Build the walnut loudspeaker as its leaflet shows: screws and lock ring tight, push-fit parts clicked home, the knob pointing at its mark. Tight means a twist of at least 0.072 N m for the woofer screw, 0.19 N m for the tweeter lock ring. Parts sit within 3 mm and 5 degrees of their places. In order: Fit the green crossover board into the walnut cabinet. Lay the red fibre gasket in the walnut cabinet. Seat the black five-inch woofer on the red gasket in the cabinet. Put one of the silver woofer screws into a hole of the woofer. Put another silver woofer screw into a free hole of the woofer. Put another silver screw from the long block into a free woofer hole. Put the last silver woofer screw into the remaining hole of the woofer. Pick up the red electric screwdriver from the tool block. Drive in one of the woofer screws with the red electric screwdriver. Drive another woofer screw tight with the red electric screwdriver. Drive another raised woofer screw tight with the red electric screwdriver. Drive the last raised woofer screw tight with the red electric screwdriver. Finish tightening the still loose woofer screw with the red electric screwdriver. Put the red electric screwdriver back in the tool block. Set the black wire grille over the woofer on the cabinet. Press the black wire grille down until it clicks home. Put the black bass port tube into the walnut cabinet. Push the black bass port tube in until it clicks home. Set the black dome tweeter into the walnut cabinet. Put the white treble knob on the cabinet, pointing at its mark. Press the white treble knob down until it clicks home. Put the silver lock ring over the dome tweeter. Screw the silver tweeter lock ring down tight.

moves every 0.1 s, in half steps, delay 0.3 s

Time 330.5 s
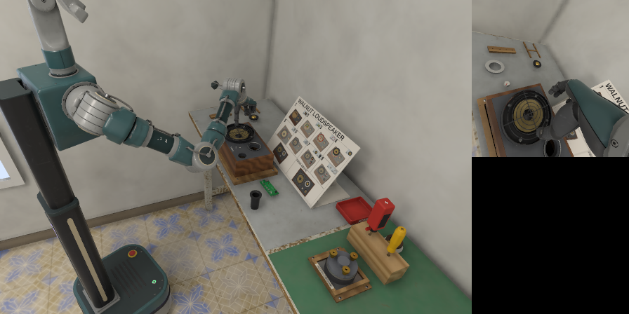C537 R516675548501600501551499586076t515504624i523594625m506595625r490540567l478539560e477659455

R491518503t500511500i500488500m500488500
R491516503t500509500i500488500m500488500
R491516505t500508500i500488500m500488500
R492512503t500509500i500487500m500488500
Rt500501500i500497500m500497500
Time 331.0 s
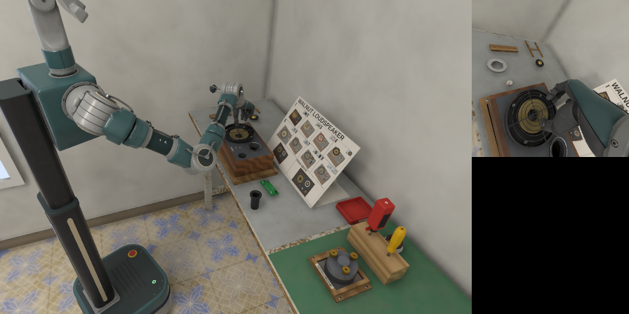C537 R514679549501600501551499586039t515522624i523575626m506576625r490540567l478539560e476661455

R497500499t501507498i500496499m500496499r500500498l501500499
Rt500501500i500497500m500498500r500500499l501500500
Rt500503500m500495500
Rr500500501
Rt500506499i500496499m500497499r501500500l500500499
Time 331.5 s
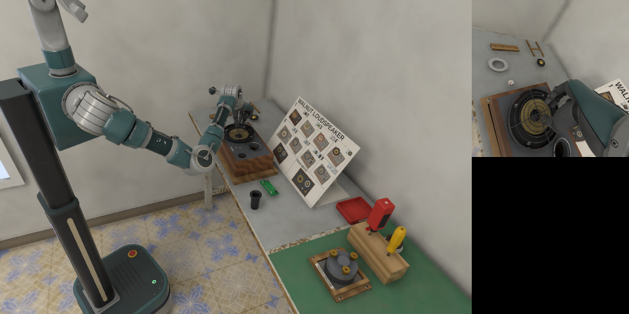C537 R513682549501600501551499586018t515531624i524564625m506565625r490540566l479539559e475662455

Rt501516495i499491497m499492497r500500497l500500498
Rt500501500i500499500m500499500r500500499l500501500
Rt500496501i500503500m500501501r500500501l500500501
Rt499491503i501505502r500500502
Rm500502501
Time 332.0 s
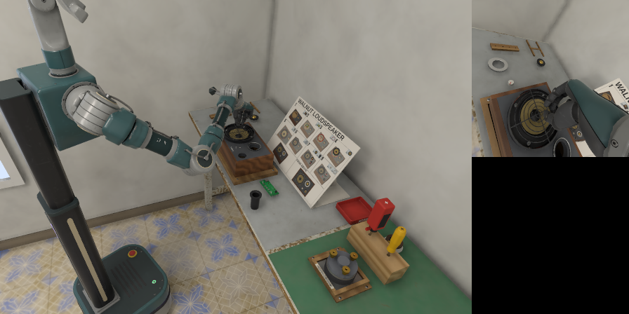C537 R513682549501600501551499586000t516541622i523555624m506557623r490540564l479539558e475662455

hold
hold
R496514499
R494530500
R494538500
R496530501
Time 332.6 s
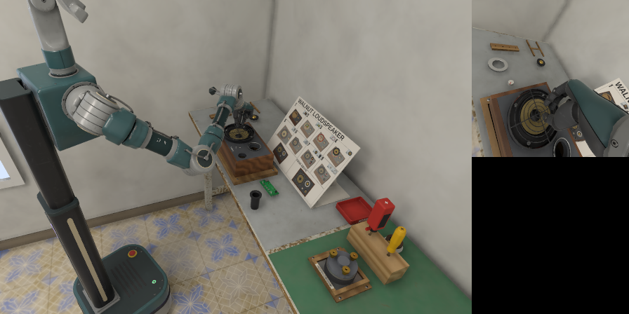C537 R513682549501600501551499586012t515533624i524560626m506560625r490540566l479539560e475662455

R498522501
R498516501
R497514499
R497516499
R497522499i500500499
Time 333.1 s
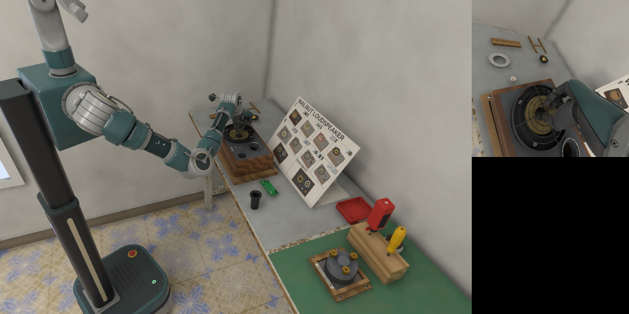C537 R513689550501600501551499586012t515533624i524560626m506560625r490540566l479539560e473665454

R498528501
R498534501
R498538501
R497538499t501501500
hold
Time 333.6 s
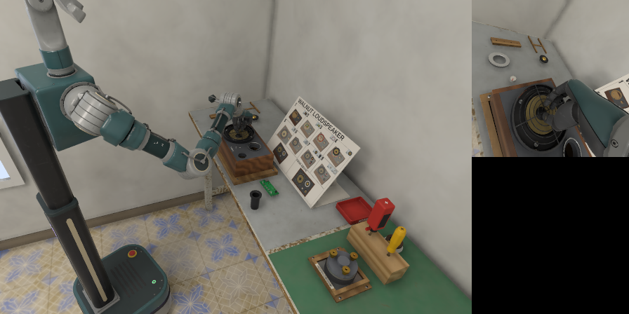C537 R513690549501600502551498586012t515533624i524560625m506560625r490540566l479539560e473665454

hold
R498538501t501501500m500499499
Rt501508498i499497499m500496498r500500498l500500499
Rt502515496i498494498m500493497r500500497l501500497
Rt503522492i498490497m499490496
R499528503t503524491i499491497m499491496r500500497l501501497
R501514504t503521492i499495498m500496498r500500497l501500497
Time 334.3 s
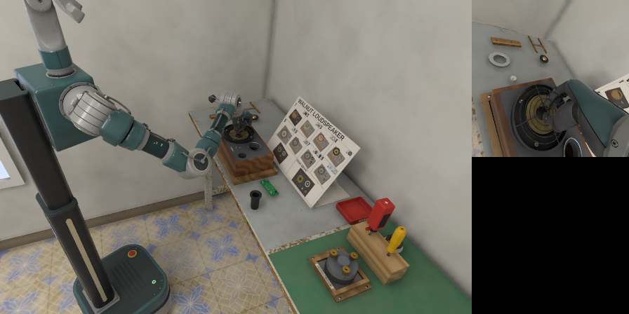C537 R513690549501600502551498586011t515533623i524559625m506559624r490540566l479539560e473665454

R503492508t500494503i502509503m501510504r500500502l500500502
R499466504t500487504r500500502l500500502
R498450501t500489504l500499503
R495446498t500495501r500500502l500500502
R494462496
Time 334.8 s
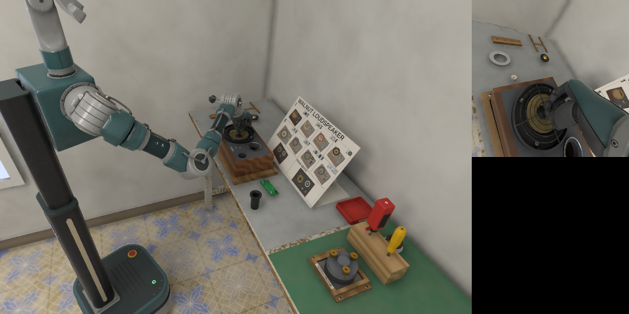C537 R513691549500600500551500586000t515543621i522553623m506552622r490540562l479539556e473665454

Rt500501500
hold
R498500501
hold
hold
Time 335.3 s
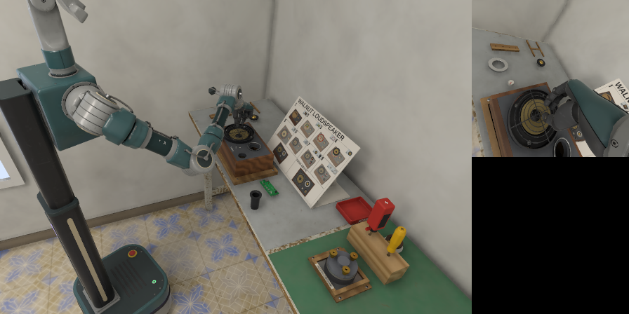C537 R513681549501600501551499586012t515533624i524560625m506560625r490540565l479539559e475662455

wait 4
R500498481500504500500t500494500i500506501m500506501
R503498461500506500500t500489500i500512501m500511501
R507498436500510500500t500484500i500516500m500516500
R510498420500514500500t500482500i500518500m500517500
R513500406500516500500m500513500
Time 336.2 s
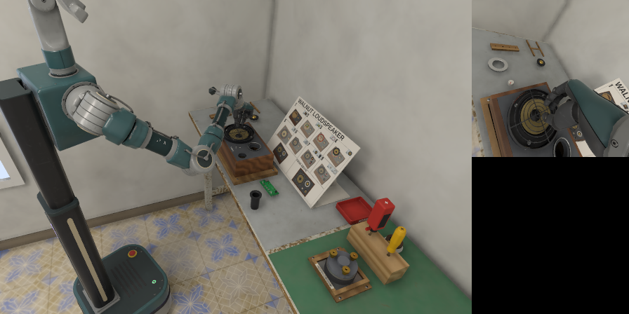C537 R513682549501600501552499586013t515532625i524561625m506561625r490540566l479539559e475662454

R514500397498516501500
R513500393498514501500e497494403
R515500393498514501500
R515500393500514500500t500499500
R515500393500516500500
